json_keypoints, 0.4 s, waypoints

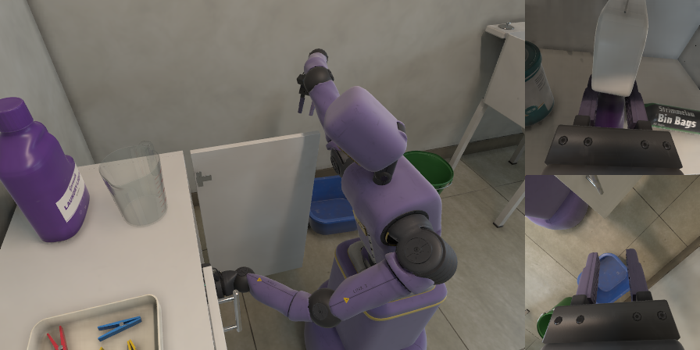R 102 -501 776, 31 38 -87, 77 -64 -1, 30. L 619 -27 597, 99 -7 -8, -7 -100 0, 28. Camera 524 456 1381, -20 -73 -66, -96 26 0
{"right": {"points": [64.9, -546.9, 880.1, 83.3, -485.3, 775.8, 121.3, -517.2, 775.5]}, "left": {"points": [499.8, -18.2, 606.5, 617.4, -50.3, 596.6, 620.7, -2.7, 596.7]}}

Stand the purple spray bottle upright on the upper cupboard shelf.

{"right": {"points": [66.2, -547.1, 879.8, 84.4, -485.4, 775.5, 122.5, -517.3, 775.1]}, "left": {"points": [500.7, -18.0, 604.3, 617.7, -57.2, 593.1, 622.0, 4.4, 593.1]}}
